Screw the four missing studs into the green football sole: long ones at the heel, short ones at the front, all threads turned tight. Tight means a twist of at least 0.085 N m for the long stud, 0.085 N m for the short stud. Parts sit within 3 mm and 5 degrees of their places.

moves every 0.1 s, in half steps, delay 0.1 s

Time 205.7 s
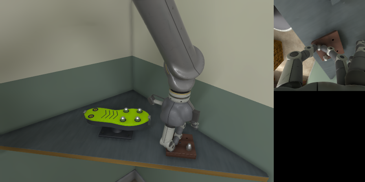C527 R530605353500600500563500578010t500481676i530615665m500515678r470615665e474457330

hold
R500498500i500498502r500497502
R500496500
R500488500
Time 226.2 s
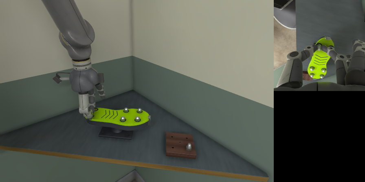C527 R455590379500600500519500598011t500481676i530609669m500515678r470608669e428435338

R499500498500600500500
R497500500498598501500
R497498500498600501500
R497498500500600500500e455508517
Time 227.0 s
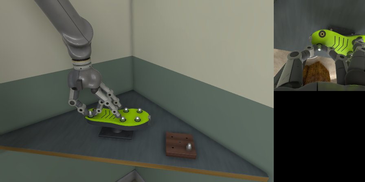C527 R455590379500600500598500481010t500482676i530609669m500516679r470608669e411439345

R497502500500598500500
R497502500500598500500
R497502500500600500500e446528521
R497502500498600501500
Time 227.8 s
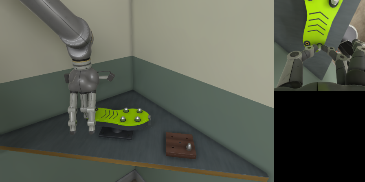C527 R454590379500600501482500402010t500482675i530609669m500516679r470608669e390451353

hold
hold
hold
R498500501498494501500t500502500m500494498
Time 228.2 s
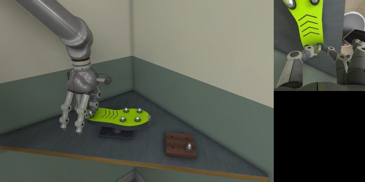C527 R454590379500600501466501406010t500482675i530609669m500516679r470608669e388452353

R498500501498490501500t500501500m500498499
R497500500500478500500t500499500m500501500
R497500500500462500500t500498500m500502500
R499500498500442500500t500496500m500503500
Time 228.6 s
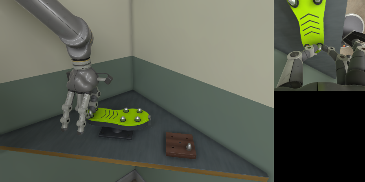C527 R454590379500600500478500403012t500482676i530609669m500518679r470608669e390450352

R502500499500426500500t500495500m500504500
R502500499500412500500i500508495m500504500r500508495
R502500499500400500500t500497500i500512492m500503499r500511492
R500500497500394500500t500498500i500512491m500501499r500512491
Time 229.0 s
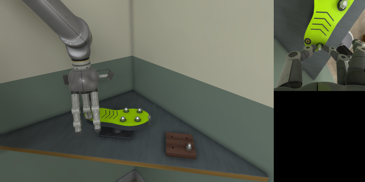C527 R454590379500600500538500407021t500477676i530613666m500522679r470613666e400444349

R502500499500394500500i500507494r500509493
R500500500500396500500i500504496
R500498500500396500500i500505496r500503498e539484485
R500498500500396500500
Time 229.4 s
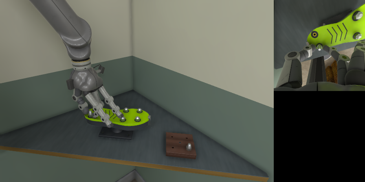C527 R454590379500600500594500465023t500476676i530620661m500522678r470624658e410439345

R500500500500396500500
R502500499500396500500i500501499r500501499
R502500499498394501500
R499500498498394501500
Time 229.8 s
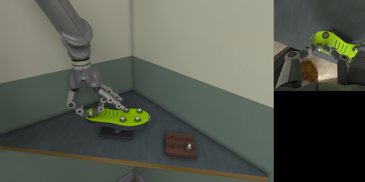C527 R454590379500600500589500545023t500476676i530625657m500522678r470623658e420436341

R500500500500396500500
R500498500500396500500
R500498500500396500500
R500500500500396500500
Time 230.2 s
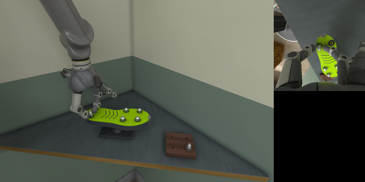C527 R454590379500600500528500596023t500476676i530625657m500522678r470623658e429435338

R500500500500396500500
R500498500500396500500e532500486
R502498499498396501500
R500500500498396501500
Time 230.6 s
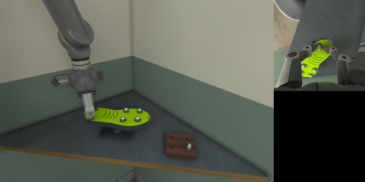C527 R454590379500600500449500586023t500476676i530625657m500522678r470623658e437435334

R500502500500396500500
R500502500500394500500
R499500498500396500500
R500500500501396502500e531504484
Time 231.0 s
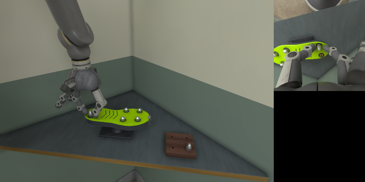C527 R454590379500600500402501520023t500476676i530625657m500522678r470623658e445435331

R500500500500404500500
R500500500500440500500
hold
hold
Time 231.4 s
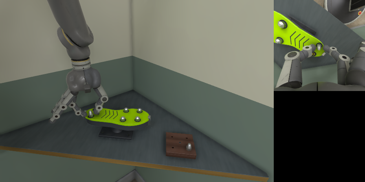C527 R454590379500600500407500464023t500476676i530625657m500522678r470623658e449436329

hold
R500500500500502500500t500505500m500495500
R500500500500506500500
R500500500500510500500t500505500m500495500
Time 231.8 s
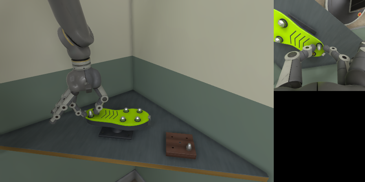C527 R454590379500600500406500465019t500478676i530625657m500520678r470623658e448436329

R500500500500518500500t500505500m500495500
R500500500500538500500t500505500m500495500
R502502499500562500500t500499500m500498500
R499502498500584500500t500504498i500498501m500493497r500500499
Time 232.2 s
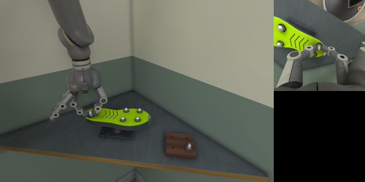C527 R454590379500600500401500488011t500482676i530625657m500516679r470623658e446436330

R499502498500598500500t500508496i500494505m500487494r500497503
R502502499500602500500t500512495i500493506m500483492r500493506
R499502498500604500500i500492506m500484493r500492506
R499500498500604500500i500492506r500491506
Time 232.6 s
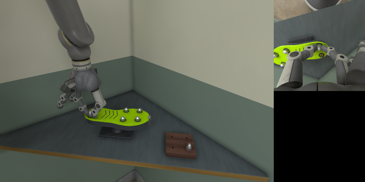C527 R454591379500600500420500559009t500482675i530619662m500514677r470618663e439435333

R499500498498602501500i500492506r500493505
R499502498498602501500i500492505r500492505e463502518
R499500498500604500500i500492505r500492505
R499500498500604500500i500492505
